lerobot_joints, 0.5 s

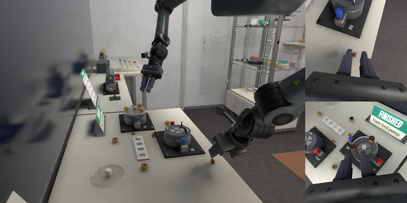R joints 7 80 -68 125 7 -22 -127, 330 -262 1006, 55 38 -74, 57 -82 0, 23. L joints 35 60 -90 99 -29 8 -163, 281 193 905, -6 -65 -76, -100 9 -1, 22. Torso joints 639. Base. Camera 742 681 1299, -41 -85 -33, -90 43 -1
{"right_j1.pos": 6.6, "right_j2.pos": 79.5, "right_j3.pos": -67.9, "right_j4.pos": 125.3, "right_j5.pos": 6.5, "right_j6.pos": -21.6, "right_j7.pos": -126.5, "right_grip.pos": 25, "left_j1.pos": 35.4, "left_j2.pos": 60.4, "left_j3.pos": -89.7, "left_j4.pos": 99.3, "left_j5.pos": -29.5, "left_j6.pos": 8.1, "left_j7.pos": -163.0, "left_grip.pos": 24, "t1.pos": 638.8, "forward.pos": 0.0, "left.pos": 0.0, "turn_left.pos": 0.0}

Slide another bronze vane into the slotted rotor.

{"right_j1.pos": 6.6, "right_j2.pos": 79.5, "right_j3.pos": -67.9, "right_j4.pos": 125.3, "right_j5.pos": 6.5, "right_j6.pos": -21.6, "right_j7.pos": -126.5, "right_grip.pos": 25, "left_j1.pos": 33.8, "left_j2.pos": 55.8, "left_j3.pos": -90.3, "left_j4.pos": 94.8, "left_j5.pos": -27.7, "left_j6.pos": 7.5, "left_j7.pos": -163.9, "left_grip.pos": 24, "t1.pos": 638.8, "forward.pos": 0.0, "left.pos": 0.0, "turn_left.pos": 0.0}
